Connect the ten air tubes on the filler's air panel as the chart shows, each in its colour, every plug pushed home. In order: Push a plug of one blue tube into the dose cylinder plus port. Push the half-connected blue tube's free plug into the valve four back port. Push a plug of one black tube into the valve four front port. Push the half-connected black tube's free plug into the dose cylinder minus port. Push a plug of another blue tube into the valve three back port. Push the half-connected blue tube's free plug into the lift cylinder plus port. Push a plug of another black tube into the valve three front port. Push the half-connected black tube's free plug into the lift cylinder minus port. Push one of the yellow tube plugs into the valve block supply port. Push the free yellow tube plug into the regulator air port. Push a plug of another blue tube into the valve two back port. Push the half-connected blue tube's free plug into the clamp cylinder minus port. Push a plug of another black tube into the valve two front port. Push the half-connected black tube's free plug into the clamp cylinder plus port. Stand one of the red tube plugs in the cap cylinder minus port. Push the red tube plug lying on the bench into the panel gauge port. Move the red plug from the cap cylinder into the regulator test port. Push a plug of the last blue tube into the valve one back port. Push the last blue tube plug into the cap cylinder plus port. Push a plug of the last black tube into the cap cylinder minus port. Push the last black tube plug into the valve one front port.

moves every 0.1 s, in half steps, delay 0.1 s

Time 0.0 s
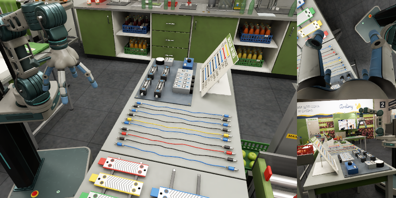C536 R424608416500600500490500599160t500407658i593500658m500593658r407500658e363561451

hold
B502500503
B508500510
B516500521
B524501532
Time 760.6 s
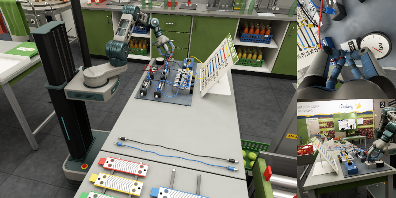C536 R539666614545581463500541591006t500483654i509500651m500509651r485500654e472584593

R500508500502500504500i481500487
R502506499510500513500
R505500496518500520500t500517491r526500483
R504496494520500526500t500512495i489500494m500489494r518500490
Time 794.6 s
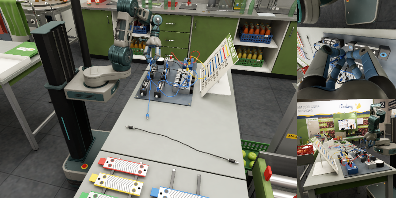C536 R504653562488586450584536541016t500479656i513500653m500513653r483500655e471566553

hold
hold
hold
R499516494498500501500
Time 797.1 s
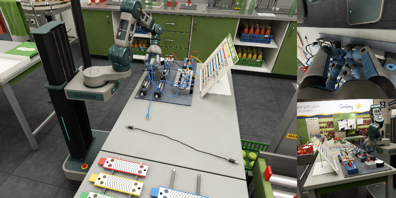C536 R505665560486582445583540539014t500480656i513500653m500513654r483500655e476569557

R500504500i499500500m500499499r506500497
Rt500507497i497500499m500497498r508500496
Rt500508497i495500498m500495497r510500495
Rt500510495i493500496m500493496r512500494
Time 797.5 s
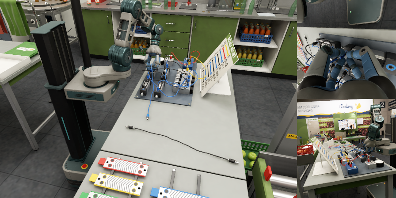C536 R504666560486582445583540539013t500480656i512500653m500512653r483500655e476569557

Rt500511494i491500495m500491495r515500492
R499504498t500512494i491500495m500491495r516500492
R499506498
R500508500
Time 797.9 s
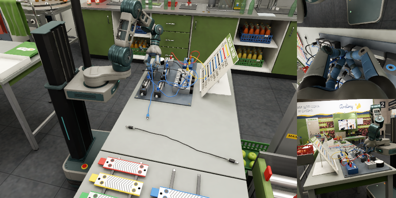C536 R504666560486582445583540539010t500481656i510500652m500510652r484500655e476569557

R502508499
R502506499
hold
hold
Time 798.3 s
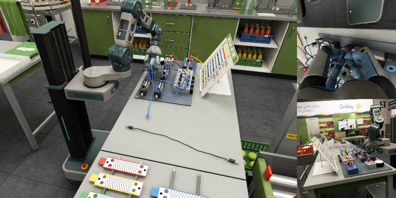C536 R504667560486582445583540539010t500481656i510500652m500510652r484500655e476569557

R501488513t500509495i494500496m500494496r513500493
R504466524504500498500t500503499i503500501m500503501r504500498
R501432522514500496500t500495501i513500504m500513504r493500501
R497406503527502492500t500491504i513500505m500513505r488500505
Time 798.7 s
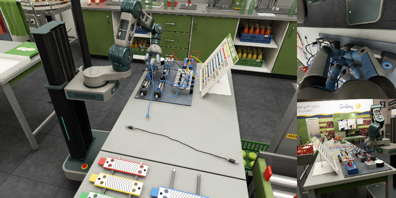C536 R505662563487584447583539540008t500485654i511500652m500512653r488500653e473567555

R492398468541506488500
R487406436548514485500
R483424413545530484500
R481444410539544485500t500496500i505500501m500504501r496500500e396510356
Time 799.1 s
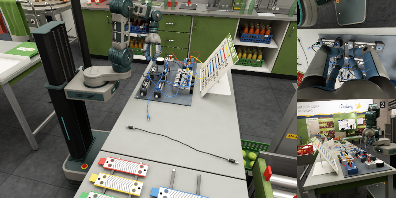C536 R503642556493597475589517542028t500476657i523500657m500523657r477500657e456561521

R484464426527554488500
R488476440517562490500t500497500m500503500
R489484452512564492500
R491488456507564492500
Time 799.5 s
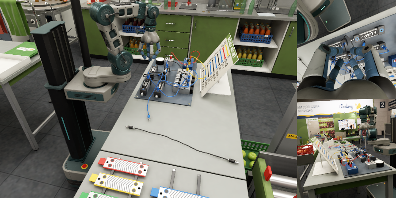C536 R501635541497600496600503505035t500473657i527500658m500527658r473500657e438565508

R491490456507564490500
R490492458506564489500
R491494460506564489500
R492494462503562488500
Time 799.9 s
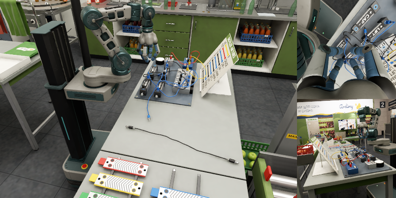C536 R499633532504600501591497458035t500473657i527500658m500527657r473500657e427570507

R492496462501562488500
R493498464499562487500
R493500464497564488500
R493502464497564488500
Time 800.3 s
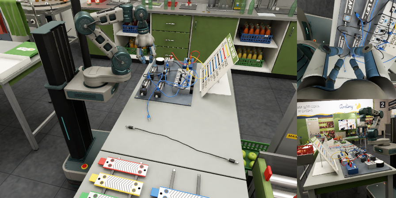C536 R497632524514599499561490422035t500473657i528500658m500527657r473500657e419576509

R494502463495562489500
R494502463491562491500
R493504466490564492500
R493504464490564492500
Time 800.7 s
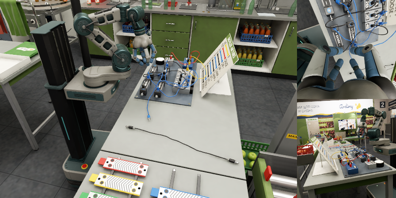C536 R496632516519597488518485403035t500473657i528500658m500527657r473500657e417577519

R494504457487564491500e514484531
R494506452483562492500e520482524
R493510446481562493500
R494514437479560492500
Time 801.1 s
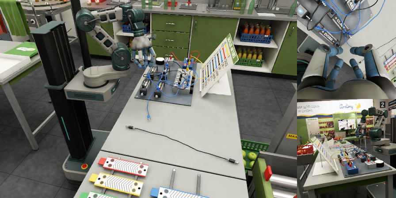C536 R494633506516594471470477407035t500473657i528500658m500527657r473500657e420574525

R494524424475556494500
R493530416472550495500
R494526433477532497500e534476555
R496520458484514498500e524480588
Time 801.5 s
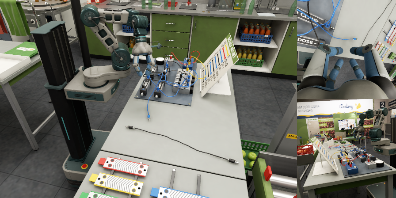C536 R493638489505587451436465431035t500473657i528500658m500527657r473500657e427569531

R496516476488506499500e524482583
R497516475488506499500e527486560
R498516470491506500500e530486542
R498516472491504500500e530488528
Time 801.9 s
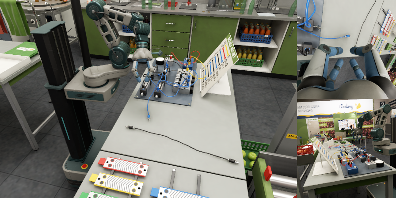C536 R492642482502583444431460439035t500473657i528500658m500527657r473500657e433565545

R499516474491504500500e531488519
R494526463487504499500e547484521
R491542445480502500500e568482515
R488554440480500500500e578486498
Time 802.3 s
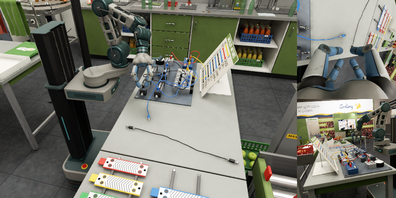C536 R491646474499578437429456446035t500473657i528500658m500527657r473500657e444562549

R490554443482500499500e572494481
R490546454485498500500e562502472
R494538468487498501500e548506474
R495526480491498500500e532506479
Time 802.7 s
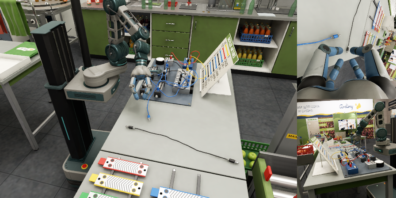C536 R489657463499570429429449451035t500473657i528500658m500527657r473500657e458562544

R498512490e516504491
hold
hold
hold
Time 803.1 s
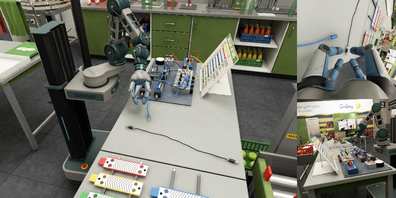C536 R489659461500568427429448452035t500473657i528500658m500527657r473500657e460562543

R504484514504500500500
R508466532509500500500
R512448552515500500500
R515436568522500499500
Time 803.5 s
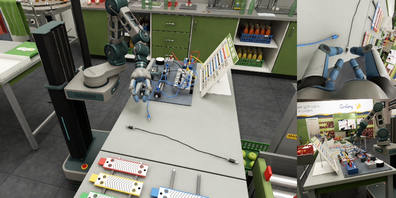C536 R490655466500571430429450450035t500473657i528500658m500527657r473500657e452561549

R516428580527496501500e431500555
R514430590531488501500
R511436598532478503500
R511446598533468505500
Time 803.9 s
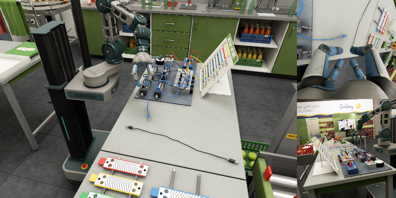C536 R493640484503583445433461437035t500473657i528500658m500527657r473500657e436561559

R510460592531456506500
R508472582527446507500
R506480567522440510500
R507486558519438509500
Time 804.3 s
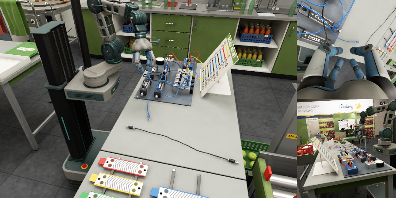C536 R495632503514593466461474412035t500473657i528500658m500527657r473500657e426564565

R508492551518436510500
R506496543514436511500
R508498538511436510500
R507498536509436509500
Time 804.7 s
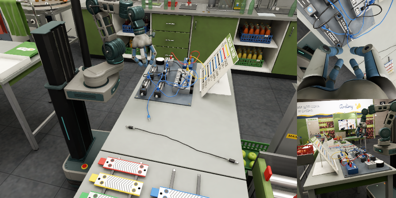C536 R496631514519597483507482402035t500473657i528500658m500527657r473500657e426566569

R509498535508436512500
R511500534508436512500
R511502534506436513500
R511502534503436512500e516484482
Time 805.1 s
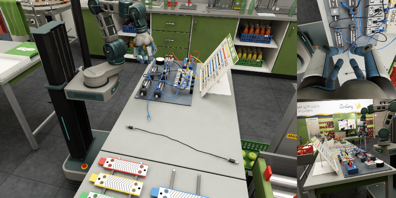C536 R498630523514599497558489419035t500473657i528500658m500527657r473500657e430565566

R512502536501438513500
R511504539499438513500
R512504536499438513500
R513504538497438512500
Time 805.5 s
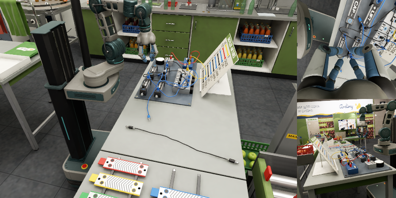C536 R500631531506600501586495449035t500473657i528500658m500527657r473500657e432563562

R514506540494438511500
R514506540492436512500
R518508540492436512500
R522508540491438509500
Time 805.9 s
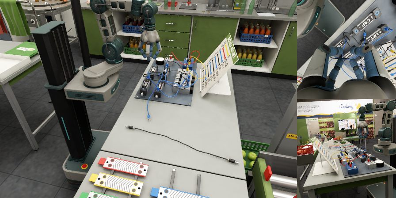C536 R502632539497600497600503494035t500473657i528500658m500527657r473500657e435561557

R527512545488438508500
R528516549486438508500
R537524553484442507500
R542532555483448506500
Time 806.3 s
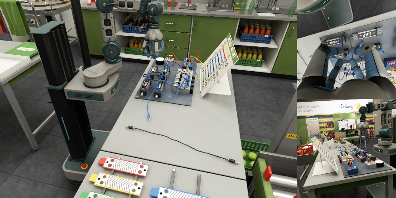C536 R508635549494599486592511538035t500473657i528500658m500527657r473500657e444561558

R542540549485458505500
R538542540487470501500
R528538527491482500500
R516530517496490500500
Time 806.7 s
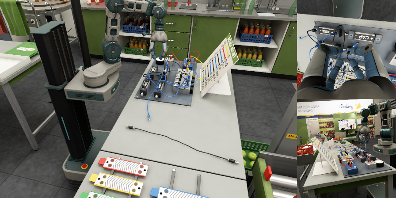C536 R516643558497596474577519561035t500473657i528500658m500527657r473500657e454563564

R508516507
hold
R501500497
hold
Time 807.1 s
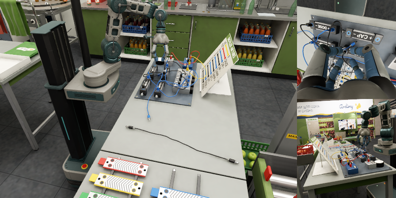C536 R518646560498596472575520563035t500473657i528500658m500527657r473500657e455563564

R498496496
R491482491502504499500
R481466482505512498500
R467452465512526497500
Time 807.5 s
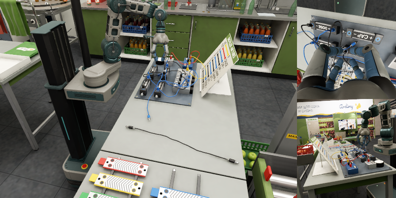C536 R517644559498596473577519561035t500473657i528500658m500527657r473500657e452562563

R455448448518540496500
R453456440520550495500
R458470440517558494500e447500489
R463480447515562493500
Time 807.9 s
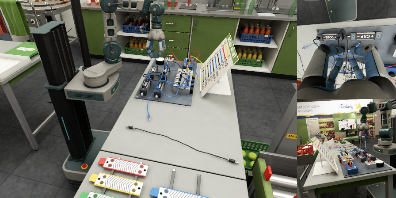C536 R508634548495599487593509536035t500473657i528500658m500527657r473500657e440561557

R468486453512562492500
R475490454509562491500
R480494456509562491500
R484496459507562490500
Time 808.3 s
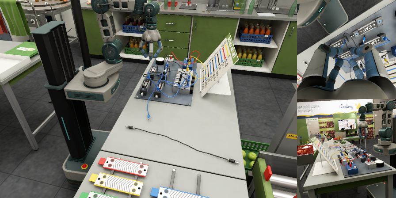C536 R502631538498600497600501491035t500473657i528500658m500527657r473500657e433562558

R486496460506562489500
R489496461506562489500
R490496463503562488500
R491498465501562488500
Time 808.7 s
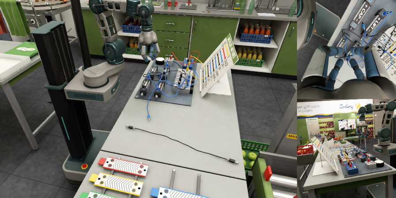C536 R499631529506600501585495447035t500473657i528500658m500527657r473500657e431564563

R489498466501562487500
R489500466499562487500
R489500466497562488500
R491500465495562489500
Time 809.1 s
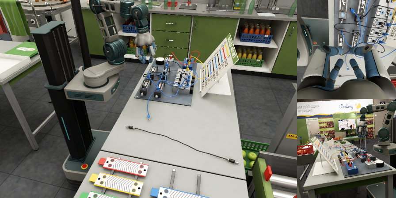C536 R498630522515599496551488415035t500473657i528500658m500527657r473500657e429565568

R491502465495562489500
R493502464492560488500
R492504462491560489500
R491504456487560491500
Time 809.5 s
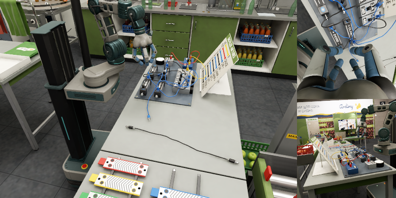C536 R496631514519597484507482402035t500473657i528500658m500527657r473500657e426566569

R491506447485560491500
R493512435481560491500
R495520425479558492500
R496530412473550493500
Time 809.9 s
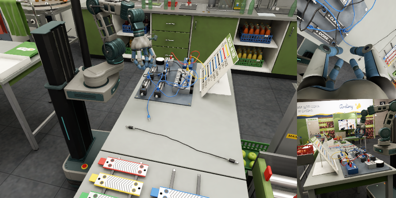C536 R494633501515593466462473411035t500473657i528500658m500527657r473500657e429564564

R495540401468542492500
R494550400466530493500
R493558402468520497500
R493560411471510498500
